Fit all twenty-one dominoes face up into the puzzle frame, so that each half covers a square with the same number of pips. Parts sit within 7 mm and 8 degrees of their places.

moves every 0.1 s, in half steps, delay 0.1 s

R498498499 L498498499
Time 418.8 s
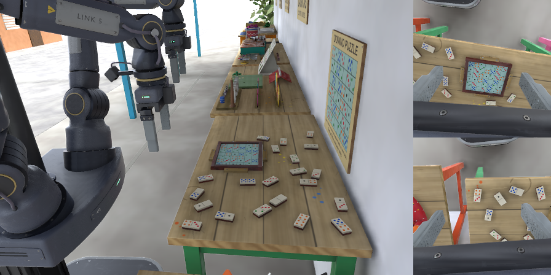C524 R469570407500600500509500600110e408488363 L475554488500600500509500600110e401488510

B501503498
B504511495
R499500502 L499500502 B508522489
B512532484
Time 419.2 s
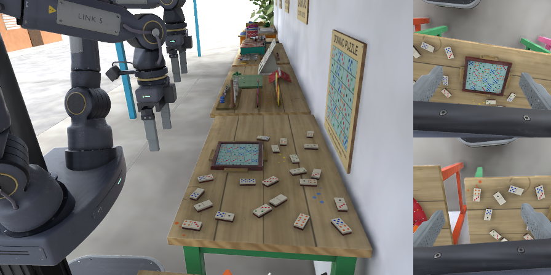C524 R470570409500600500511500599110e409488367 L478553490500600500511500599110e404488514

B515541479
B518550475
B520555472
B522558470
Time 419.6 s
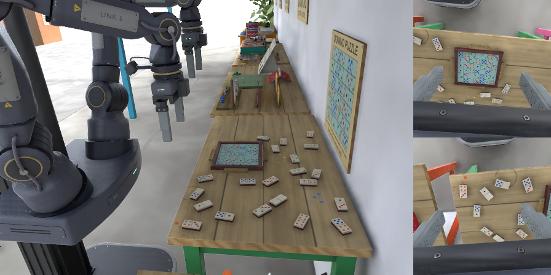C524 R477570421500600500517500599110e413488380 L490554501500600500517500599110e415488527

B524562468
B524563468
B522560470
B521557471
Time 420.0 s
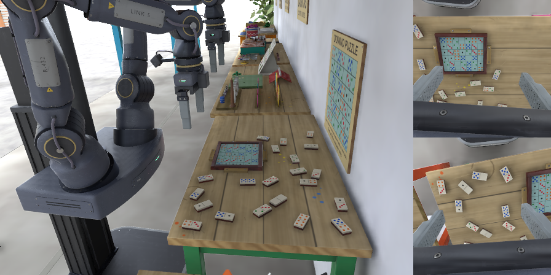C524 R490570439500600500527500596110e423488407 L511554517500600500527500596110e442488553

B519552473
B516544478
B513536482
B510528486
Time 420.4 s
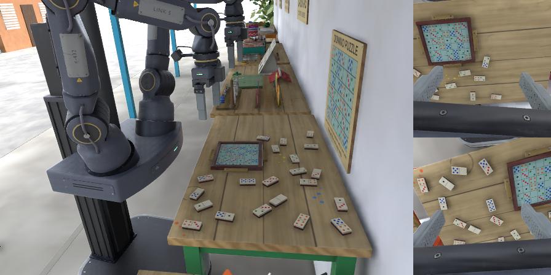C524 R500570450500600500534500594110e430488423 L526554527500600500534500594110e460488567

B506516491
B502506496
hold
hold
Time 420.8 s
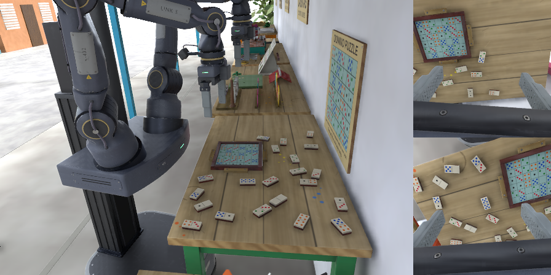C524 R502570452500600500535500594110e432488426 L529554528500600500536500593110e464488570

hold
hold
hold
hold
R493506492500498500460 L493506492500504500460
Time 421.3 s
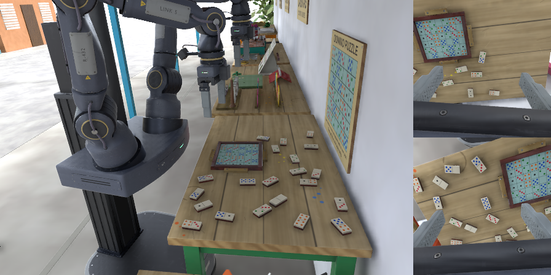C524 R502570452500600500535500594110e432488426 L529554528500600500535500593110e463488570

R487518482500494500460 L488516480500508500460
R476536463500488500460 L477532461500514500460
R466550447500482500500 L469548447500520500500
R457564435501476498460 L461560433500526500464
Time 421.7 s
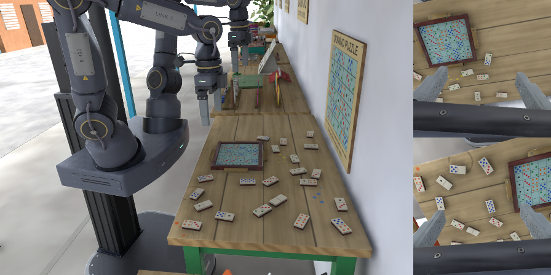C524 R497577445500600500527500596093e429488424 L525561521500600500545500589083e465488569

R452574426501474498460 L456570424500530500500
R450576421500474500460 L454570420498530499500
R451574424500474500473 L455570422498530499500
R451574424498472499500 L456570424500530500500
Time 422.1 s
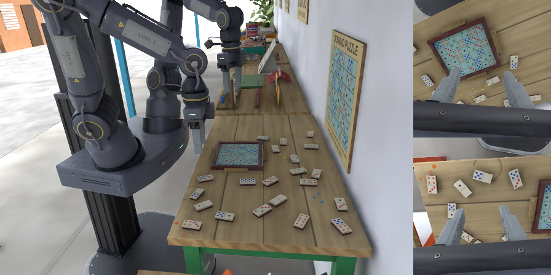C524 R488592430500600501510499599043e425488421 L517574506500600500561500579061e471488564

R451574424498472499500 L456570421500530500500
R455570428499474502500 L456570421497530500500
R457564435499478502500 L455572422497532500500
R465552448500482500500 L457570422500532500500
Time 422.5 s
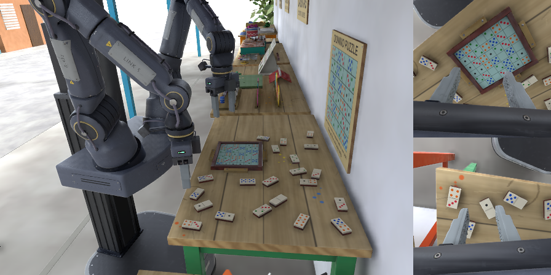C524 R478610413500600501488499599037e428491415 L507592487500600500580500561061e486490548

R473540457498486499500 L456572421500532500500
R483526473498490499500 L456572421497530500500
R488514486500494500500 L456570424497530500500
R492506494 L458566428498528499500
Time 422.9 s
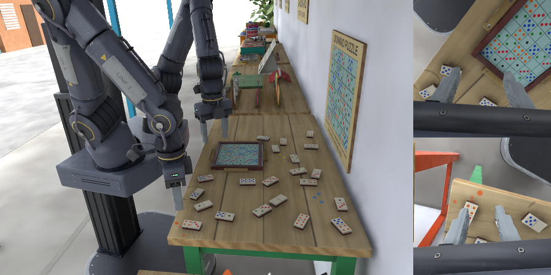C524 R474616406500600500481500598037e430492413 L499606471500600500590500543061e493494532

L463558434498526499500
R499498502 L469548447498522499500
L477538458500516500500
L484526472499510502500
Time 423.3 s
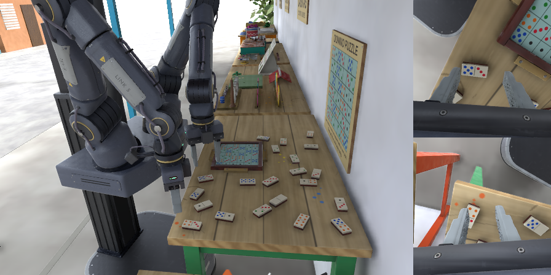C524 R473617406500600501480499598037e430493412 L491618458500600501597500526061e497502513

L491514485497506500500
L497504495
L497500500500502500500
hold
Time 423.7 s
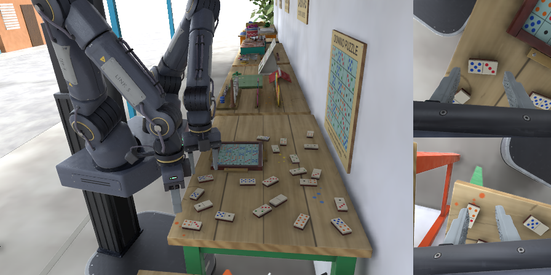C524 R473617406500600501480499598037e430493412 L490621455500600500598500522061e497505507

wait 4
R499496504 L499498504
hold
hold
hold
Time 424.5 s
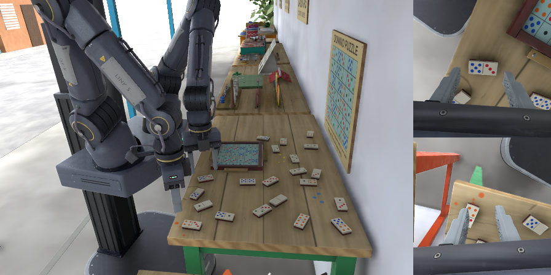C524 R473616406500600501480499598037e430493412 L490621455500600500598500521061e497505508

L500510500
L502522501
L502528501
L500528503
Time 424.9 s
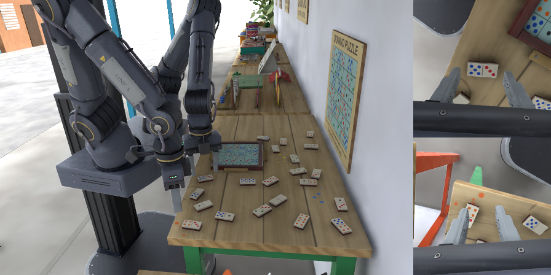C524 R473616406500600501480499598037e430493412 L490625455500600500598500522061e498507505

L499520502
L499512502500498500460
L499504502498498499460
L499500502498500499460
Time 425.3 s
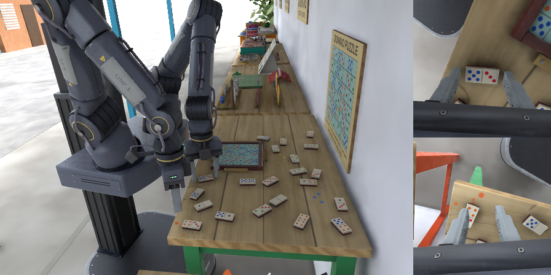C524 R473616406500600501480499598037e430493412 L490628455500600500597500522057e498508503

L499498502500500500460
L499498502500500500490
L499498502500500500490
R500500503 L499496502500500500490
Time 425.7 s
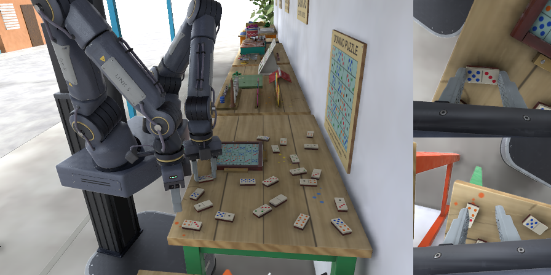C524 R473616406500600501480499598037e430493412 L490628455500600500597500522046e498508503

R511500509 L499486502
R526498516497500500500 L500474503
R550498530 L506466512500494500500
R573498543 L510462526500484500500
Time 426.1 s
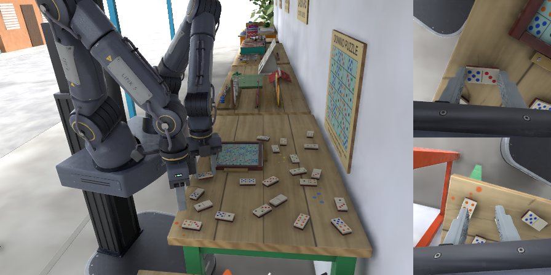C524 R477617408500600500480500598037e432493412 L490625455500600500597500523046e498507505

R594498555 L519464546500468500500
R606498562 L529468567500452500500
R609498562 L537482581500442500500
R611498563501498498500 L543492594500434500500
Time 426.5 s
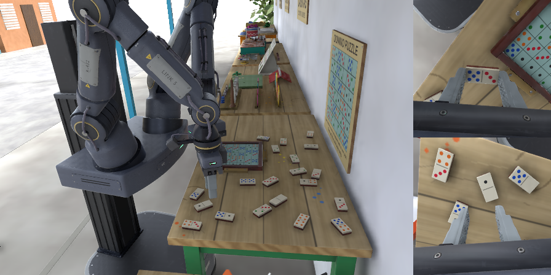C524 R498617420499600499480500598037e447496415 L495618466500600500587500549046e496500515

R611500563 L543498599500430500500
R608500564 L542500595501432498500
R609498562 L541506589501436498500
R612498565 L538512584500440500500
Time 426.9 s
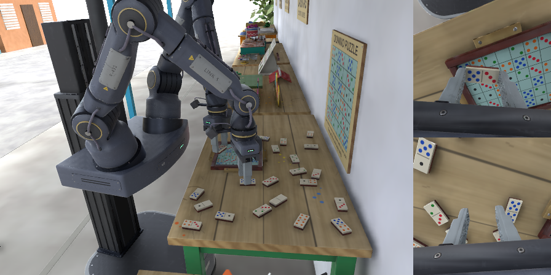C524 R525616435500600500480500598037e468506423 L506618489500600500547500588046e493494531

R609498562 L530514568500452500500
R609500562 L523514554503462500500
R601506556 L515510535503476500500
R592512551 L508508519500486500500
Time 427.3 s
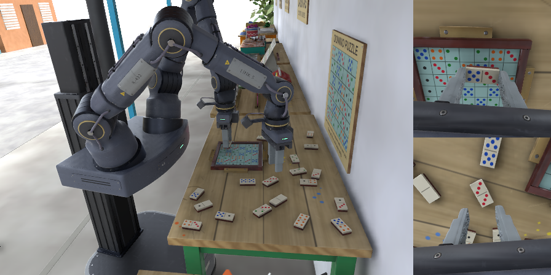C524 R546617447499600500480500598037e480514430 L511621500500600500521500598046e493494534

R575514540 L501504508
R561514533 L499500504500498500500
R541512523
R523508513
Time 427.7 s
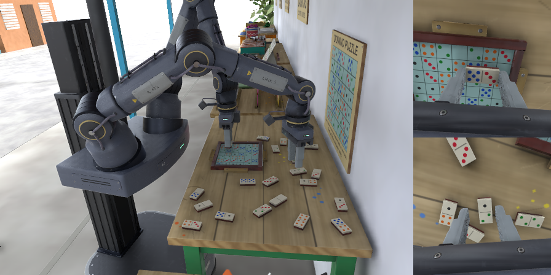C524 R562620455499600500480500598037e491528439 L512622502500600500516500599046e494494535

R509502505
hold
hold
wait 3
R498498496 L497500497
